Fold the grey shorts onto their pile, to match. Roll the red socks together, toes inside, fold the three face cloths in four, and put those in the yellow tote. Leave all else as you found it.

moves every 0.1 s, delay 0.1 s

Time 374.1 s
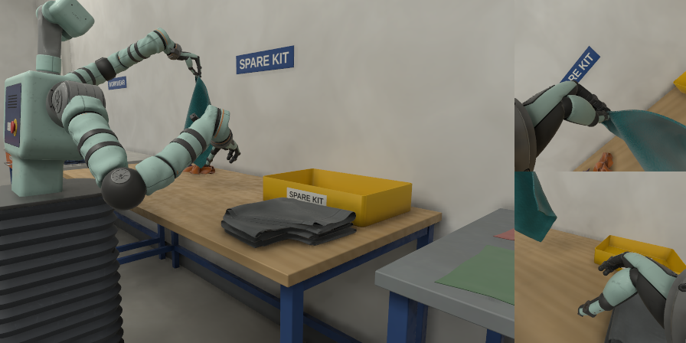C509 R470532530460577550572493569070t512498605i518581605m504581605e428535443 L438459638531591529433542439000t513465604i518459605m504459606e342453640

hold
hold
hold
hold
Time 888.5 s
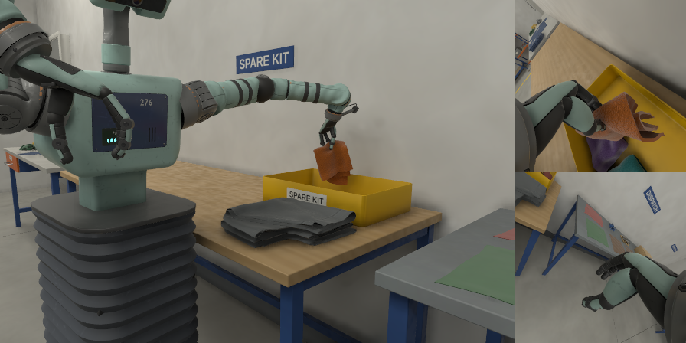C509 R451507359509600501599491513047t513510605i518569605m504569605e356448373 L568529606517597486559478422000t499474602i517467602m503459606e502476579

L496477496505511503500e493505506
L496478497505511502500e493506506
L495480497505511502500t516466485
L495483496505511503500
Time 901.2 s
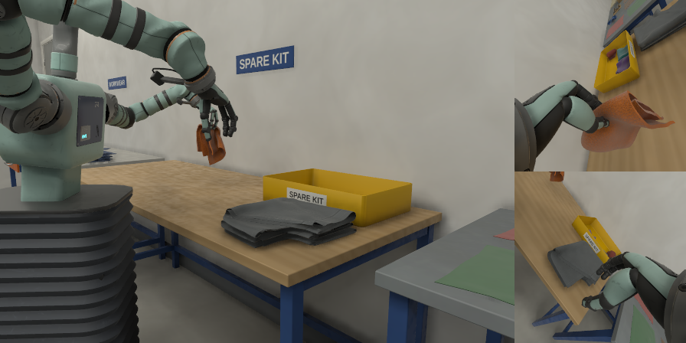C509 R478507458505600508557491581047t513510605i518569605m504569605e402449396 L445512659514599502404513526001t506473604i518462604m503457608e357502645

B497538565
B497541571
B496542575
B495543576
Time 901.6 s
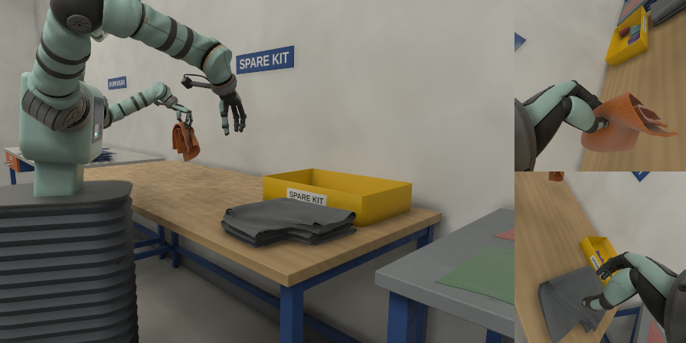C509 R483507501503600508540491591047t513510605i518569605m504569605e420449423 L409513691513599504401513506000t505473604i518462604m503456608e328502659

B496544575
Li496520488 B496542573
B496539568
B497536562
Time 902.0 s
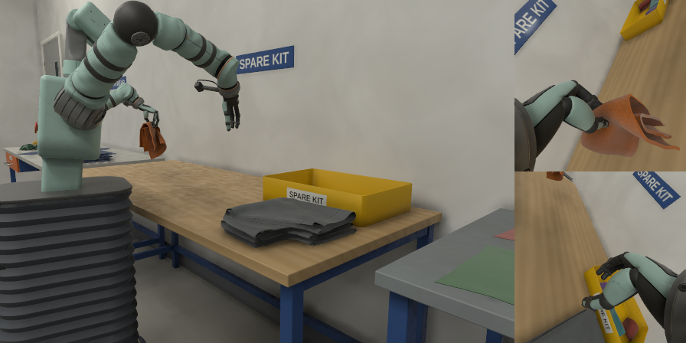C509 R477507549502600508518491598047t513510605i518569605m504569605e434449458 L363513717512599506402513484000t505473604i518463604m503457608e291502666

B498531553
B498525543
B498518532
B499511520
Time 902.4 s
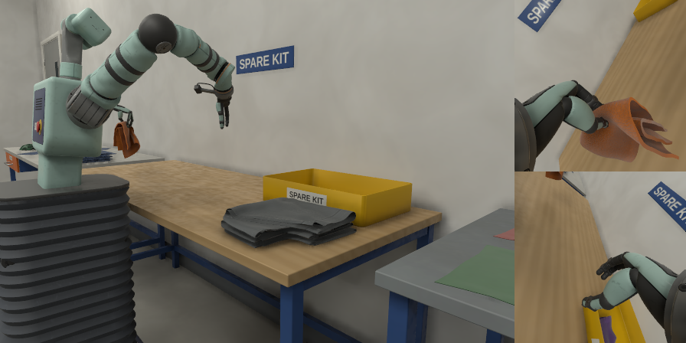C509 R468507579501600509503491600047t513510605i518569605m504569605e439449485 L329513728511599508406513469000t504473603i518463604m503457608e263502667

B500505509
hold
hold
hold
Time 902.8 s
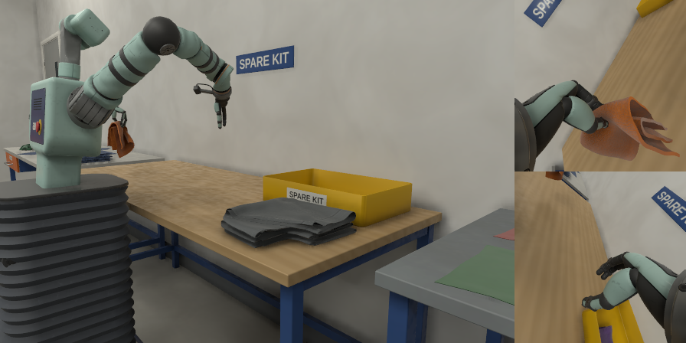C509 R466507583500600509500491600047t513510605i518569605m504569605e440449491 L324513728511599509407513467000t504473603i518463604m503457608e257502666

hold
hold
hold
hold
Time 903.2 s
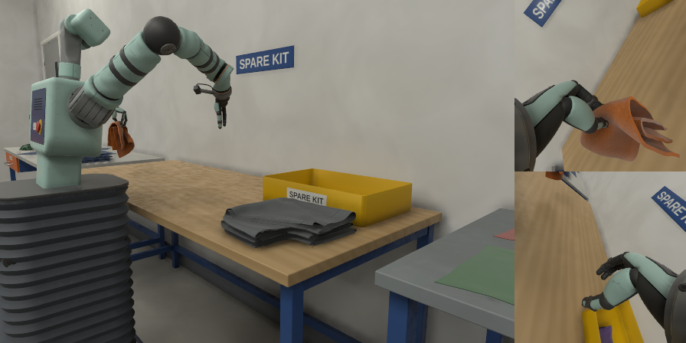C509 R466507583500600509500491600047t513510605i518569605m504569605e440449491 L324513729511599509407513467000t504473603i518463604m503457608e257502666

hold
hold
hold
hold
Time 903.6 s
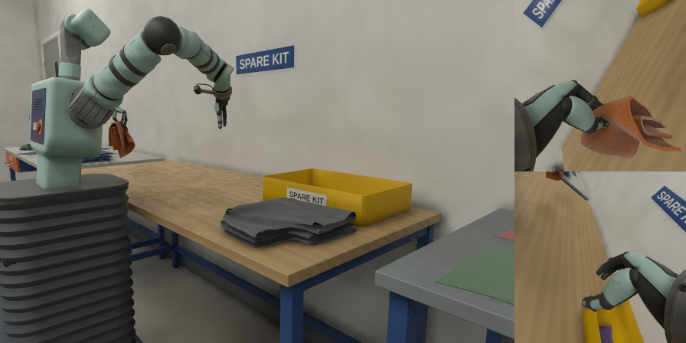C509 R466507583500600509500491600047t513510605i518569605m504569605e440449491 L324513728511599509407513467000t504473603i518463604m503457608e257502666

hold
hold
hold
hold
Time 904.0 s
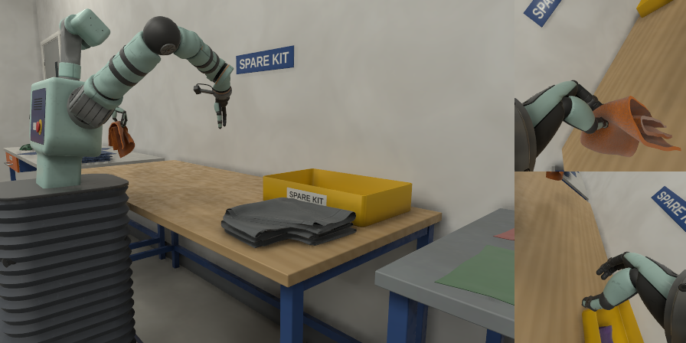C509 R466507583500600509500491600047t513510605i518569605m504569605e440449491 L324513728511599509407513467000t504473603i518463604m503457608e257502666

hold
hold
hold
L508499494500502500500
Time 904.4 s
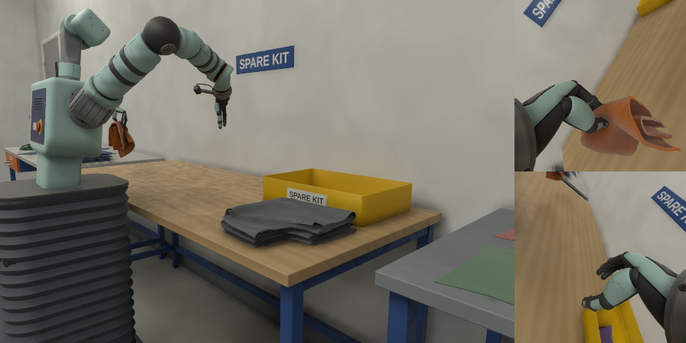C509 R466507583500600509500491600047t513510605i518569605m504569605e440449491 L324513728511599509407513467000t504473603i518463604m503457608e257502666

L518499489500504500500
L529499484500505499500
L538499480500507499500
L541500478500508499500
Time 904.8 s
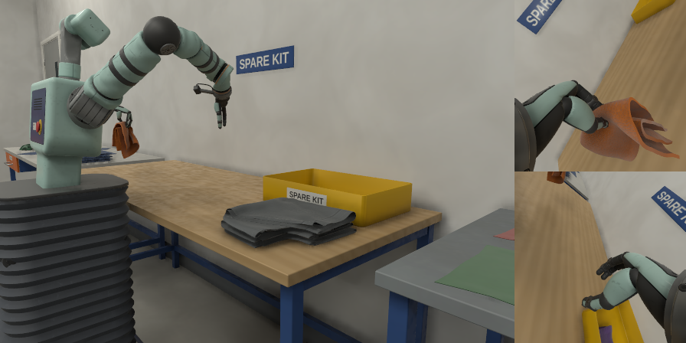C509 R466507583500600509500491600047t513510605i518569605m504569605e440449491 L334513724511599508405513473000t504473603i518463604m503457608e259501668

L540500477500508499500
L539501476500508498500
L539501476500508498500
L539501476500508498500
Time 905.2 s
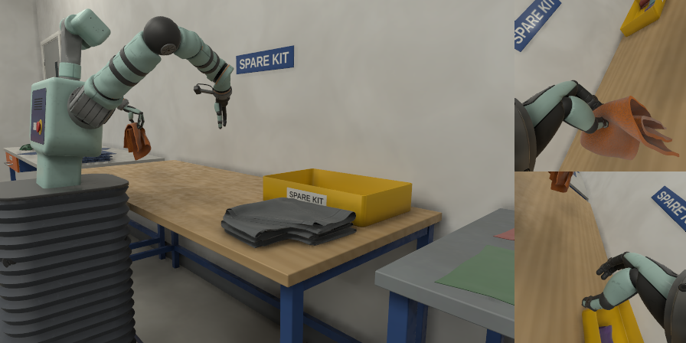C509 R466507583500600509500491600047t513510605i518569605m504569605e440449491 L352515714513599506402514484000t505473604i518463604m503457608e264498672

L539500476500508498500e523501514
L538500475499509498500
L538501474500509498500
L537502473500508498500
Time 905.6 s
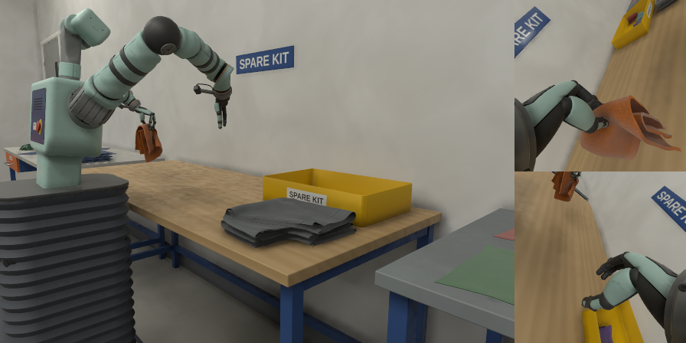C509 R466507583500600509500491600047t513510605i518569605m504569605e440449491 L369516704515599504401515497000t505473604i518463604m503457608e273497678

L536501472500508499500
L536501471500508499500
L535501471500508498500
L534502470499508498500
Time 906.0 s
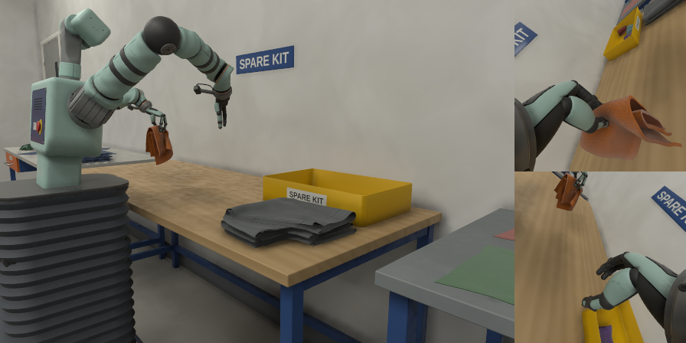C509 R466507583500600509500491600047t513510605i518569605m504569605e440449491 L385517692516599503402515508000t505473604i518463604m503457608e285500683

L533502469499508498500
L533502467499508497500e535518503
L533502466499507496500
L534502466499506496500
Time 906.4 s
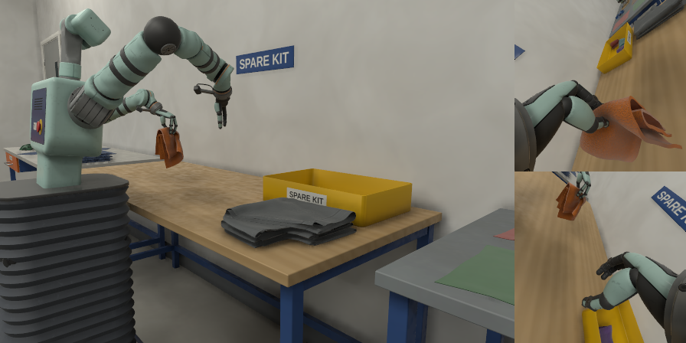C509 R466507583500600509500491600047t513510605i518569605m504569605e439449491 L400519679519598499404518519001t506473604i518462604m503457608e300506686

L534501465498506496500
L534502464498506496500
L535503464499506497500
L535503464499507497500
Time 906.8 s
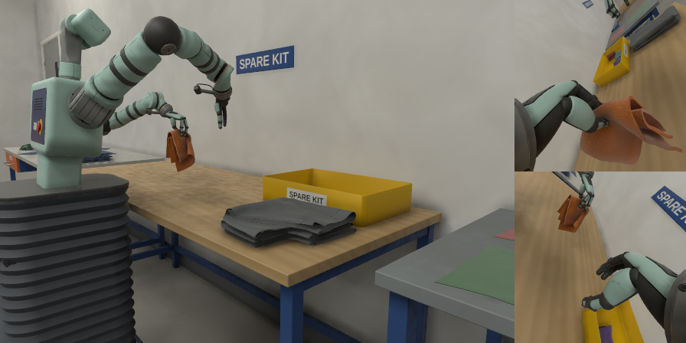C509 R466507583500600509500491600047t513510605i518569605m504569605e439449491 L416521664523597495407523527001t506472604i518462604m503456608e316511685

L534502465498507496500e540514487
L533503465498506496500e538515485
L533503466499506496500e536511483
L531504467499506496500m502517490e534509482
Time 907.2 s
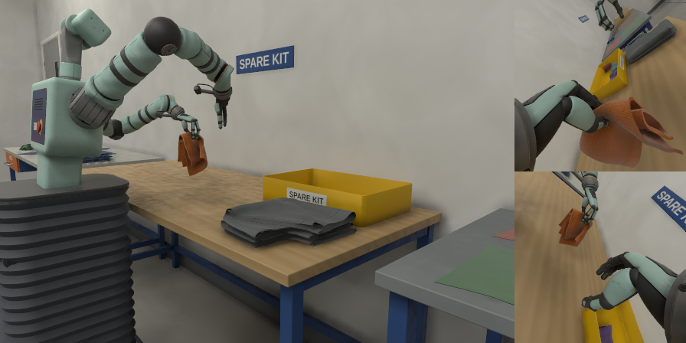C509 R466507583500600509500491600047t513510605i518569605m504569605e439449491 L431523649526596491411527536001t506472604i518462604m503456608e333516680

L530504468498506496500e532509481
L528505470498506496500
L527505472499506496500
L525506474499506496500
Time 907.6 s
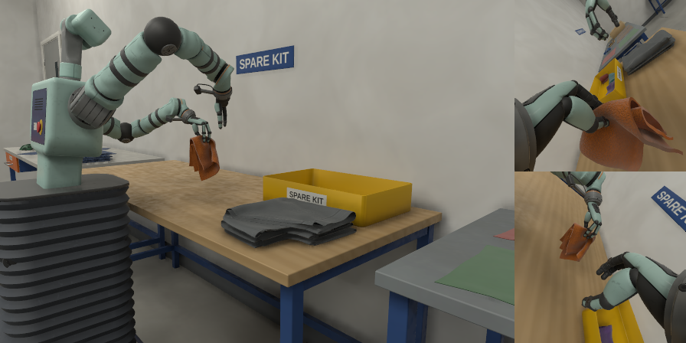C509 R466507583500600509500491600047t513510605i518569605m504569605e439449491 L445525635529595486416532544001t506472604i518462604m502456608e347519673

L522506475498505496500
L520508477497504496500
L519510479497503496500
L518512479497501496500
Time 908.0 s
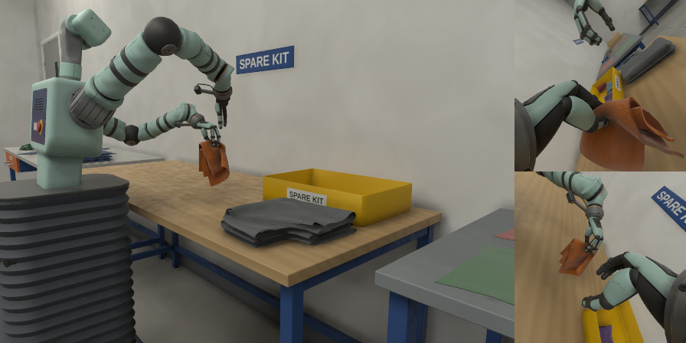C509 R466507583500600509500491600047t513510605i518569605m504569605e439449490 L454528625532593482421537548001t507472604i518461604m502456608e357521664

L516515479496500496500
L514517481496501496500
L511519484496501496500
L507518489496500496500
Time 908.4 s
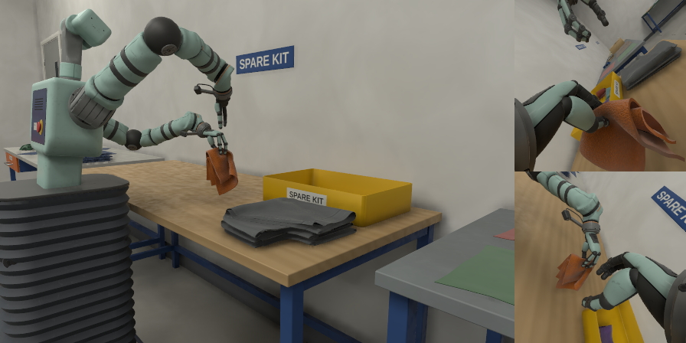C509 R466507583500600509500491600047t513510605i518569605m504569605e439449491 L463536615536590476424544548001t507472604i518461604m502456608e362526656

L503517495497500497500e498506496
L499516500498500498500e497504500
L496516503e495507498
L495516503e495508497
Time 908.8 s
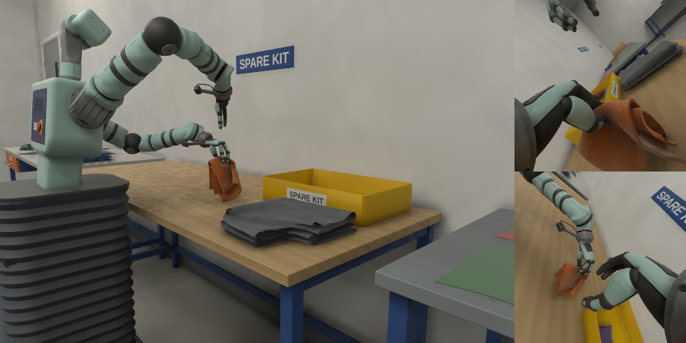C509 R466507583500600509500491600047t513510605i518569605m504569605e439449491 L465544613539588472425548546001t507472604i518461604m502456608e361529653

L495516504
L494516505
L493515506
L493513507
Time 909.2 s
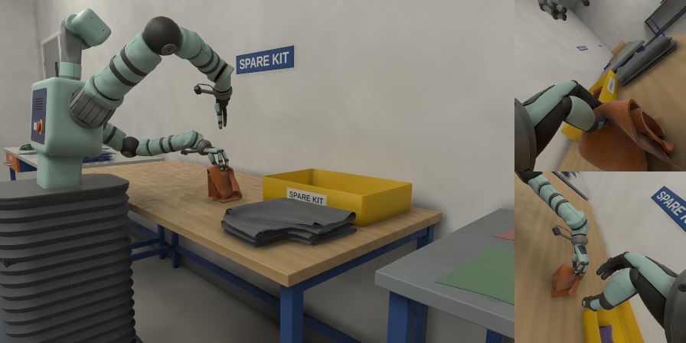C509 R466507583500600509500491600047t513510605i518569605m504569605e439449491 L463552615540588472426548546001t507472604i518461604m502456608e359533652

L493513507
L492512508
L491512509e492510497
L490512510e492511497
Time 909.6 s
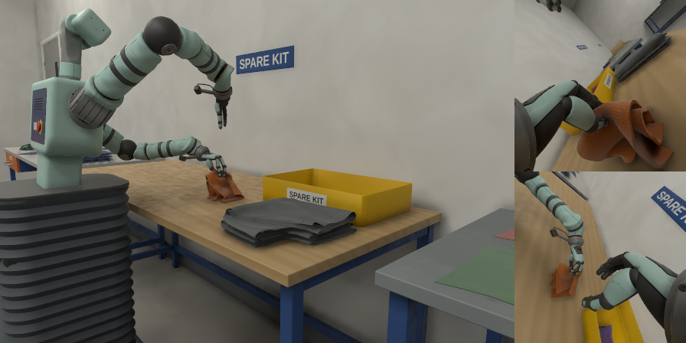C509 R466507583500600509500491600047t513510605i518569605m504569605e439449491 L460559618540588472426548546001t507472604i518461604m502456608e355536652

L489511510
L489510511
L489509512
L489508512
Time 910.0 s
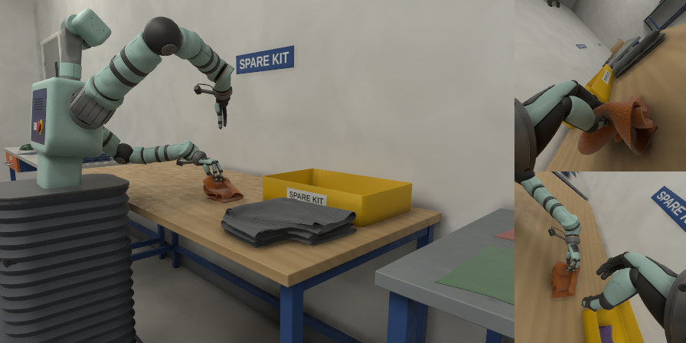C509 R466507583500600509500491600047t513510605i518569605m504569605e439449491 L456564623540588472426548546001t507472604i518461604m502456608e351540652

L489508511
L489508511
L489507512
L489506512
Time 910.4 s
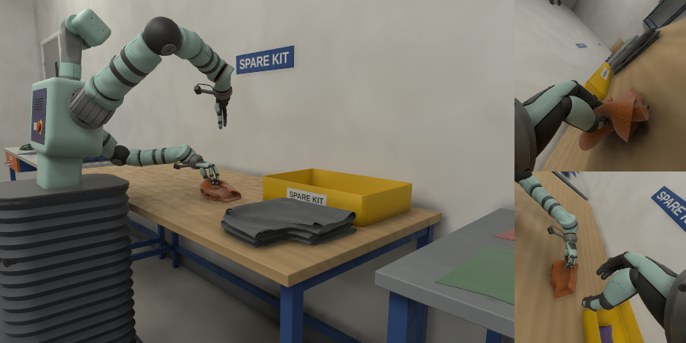C509 R466507583500600509500491600047t513510605i518569605m504569605e439449491 L452569628540588472425548546001t507472604i518461604m502456608e346543654

L488506512
L488506513
L488505513
L488505514
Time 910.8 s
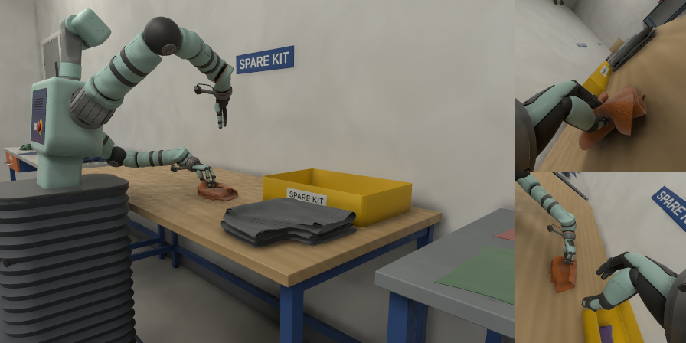C509 R466507583500600509500491600047t513510605i518569605m504569605e439449491 L448572633540588472426548546001t507472604i518461604m502456608e342544655

L488504513
L490502510
L492501508
hold
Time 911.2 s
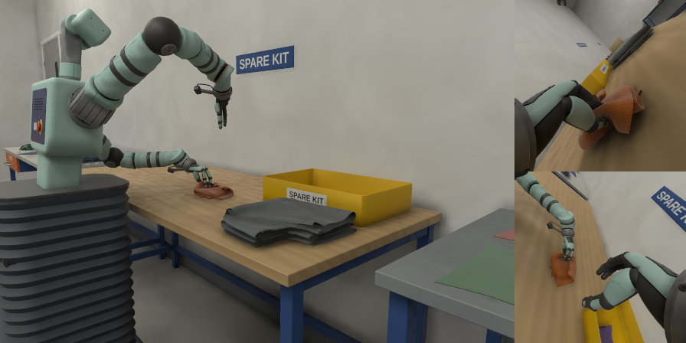C509 R466507583500600509500491600047t513510605i518569605m504569605e439449491 L443574639540588472426548546001t507472604i518461604m502456608e338545657

L498499501
hold
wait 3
L497499501
hold
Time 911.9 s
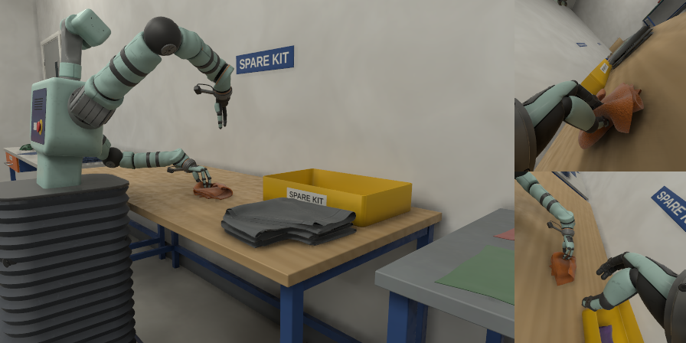C509 R466507583500600509500491600047t513510605i518569605m504569605e439449491 L443574639540588472426548546001t507472604i518461604m502456608e337545657

L498499501
hold
hold
L499499500
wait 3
Lt508476490i498512493m502509493
Lt507496499i500492501m501493498
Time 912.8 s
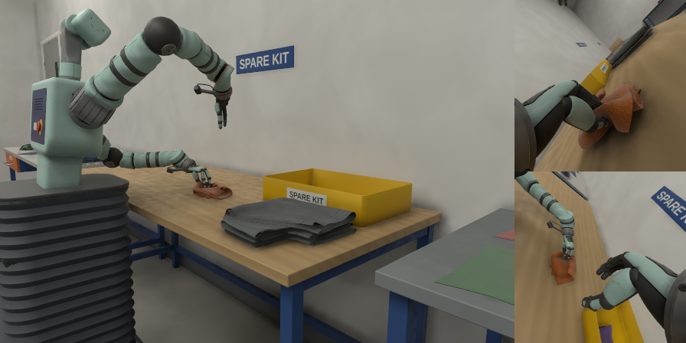C509 R466507583500600509500491600047t513510605i518569605m504569605e439449491 L442574640540588472426548546001t507472604i518461604m502456608e337545657

L499498500t506513501i501477501m501481498
Lt506517501i500475500m500483498
L499498500501500501500t505518500i499477498m500482497
Lt502509500i499490499m500492499
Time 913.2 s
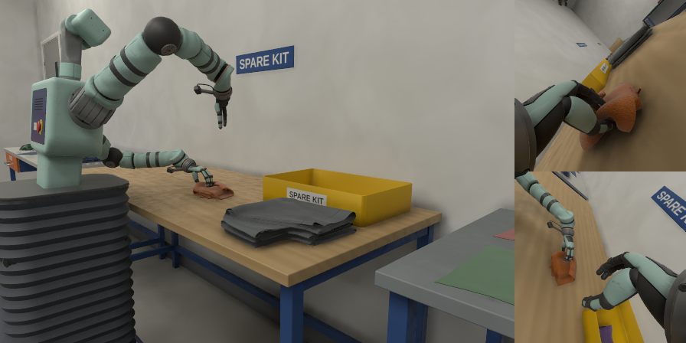C509 R466507583500600509500491600047t513510605i518569605m504569605e439449491 L442574640539588472425548546032t512483604i518439606m504439606e337545657

Lt500502500i500498500m500497500
L499497499i500502501
hold
L498498500m500501500
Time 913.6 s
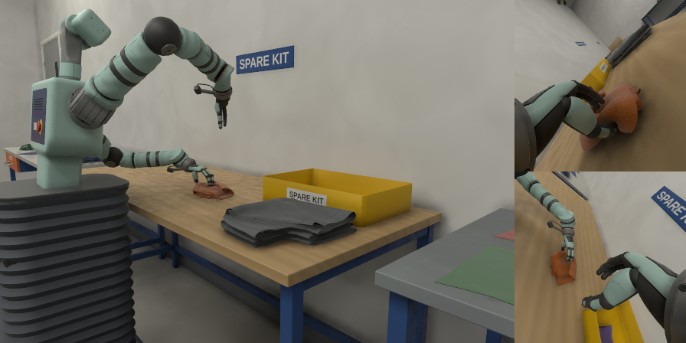C509 R466507583500600509500491600047t513510605i518569605m504569605e439449491 L442574640539588473425547547042t513488604i518433605m504433605e337545658

hold
L499498500501500500500
hold
hold
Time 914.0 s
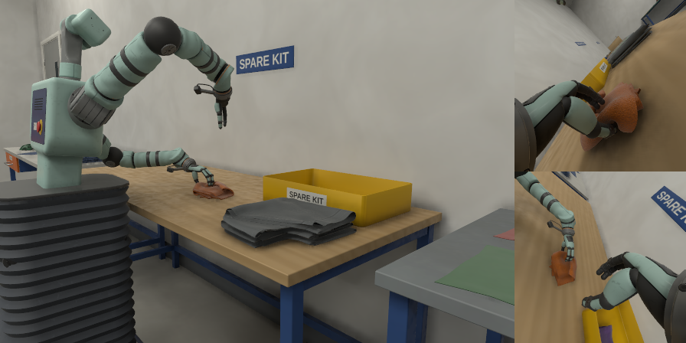C509 R466507583500600509500491600047t513510605i518569605m504569605e439449491 L442574640539588474425547547041t513488604i518434605m504434605e337545658

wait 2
L499498500500500501500
hold
L498498500
L498498500501500500500
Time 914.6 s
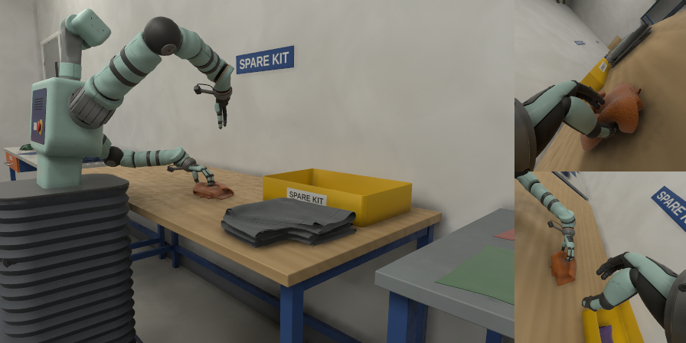C509 R466507583500600509500491600047t513510605i518569605m504569605e439449491 L442574640538589474425546547041t513488604i518434605m504434605e337544658

hold
L499498499
hold
L499498500
hold
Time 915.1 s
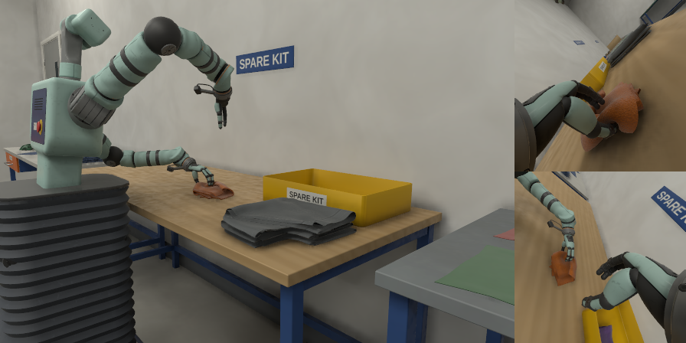C509 R466507583500600509500491600047t513510605i518569605m504569605e439449491 L442573640538589474425545547041t513488604i518434605m504434605e337544659

hold
L497498502
L495498503
L493496505
L492494507501499501500
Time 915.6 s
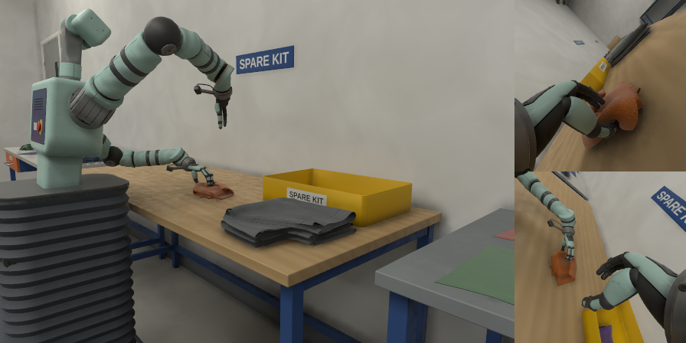C509 R466507583500600509500491600047t513510605i518569605m504569605e439449491 L441573641537589474424545547041t513488604i518434605m504434605e336544659

L492493507
L493492506
L493489505501498503500
L493487504503495506500
